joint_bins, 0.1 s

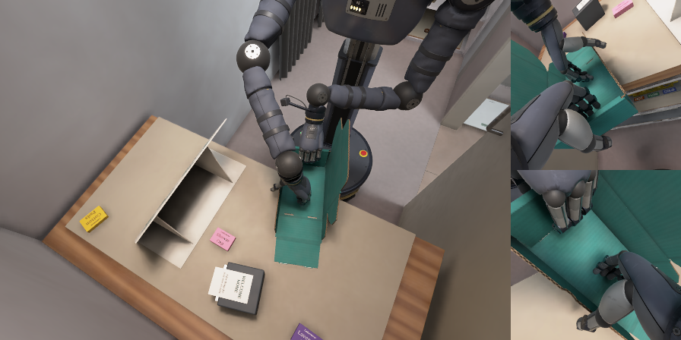R joints 70 7 -101 50 93 -63 -71, 570 -51 867, 18 -41 -89, -35 82 -45, 80, tips 14 -6 123, 21 86 126, 5 92 124, -13 91 122, -28 93 108. L joints 14 -1 -57 97 -24 -92 67, 418 -50 879, 0 -1 -100, -97 -23 0, 44, tips 15 -10 126, 21 -76 125, 4 -61 125, -13 -66 122, -28 -68 109. Torso joints 828. Base. Camera 946 64 1782, -40 -24 -89, -41 91 -7

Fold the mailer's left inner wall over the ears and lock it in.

128 128 128 128 128 128 128 223 128 128 128 128 128 128 128 128 128 128 128 128 128 128 128 128 128 128 128 128 128 128 84 128 126 128 128 131 128 128 130 128 128 130 128 128 129 128 128 128 128 128
